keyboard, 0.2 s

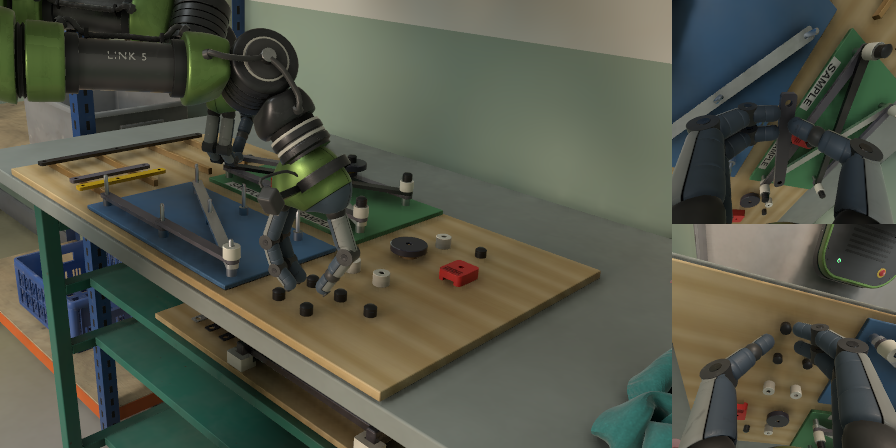R -17 369 760, -1 100 0, -89 -1 47, 20, tips 0 -19 145, 12 18 146, -12 18 147. L -141 329 1085, 3 98 21, 33 -20 92, 7, tips 0 12 129, 12 -11 130, -12 -11 130. Base. Camera 429, 1 37 93, 100 -4 0

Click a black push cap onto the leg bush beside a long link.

L> d12 f2 s18 i1 e11 l1 x7
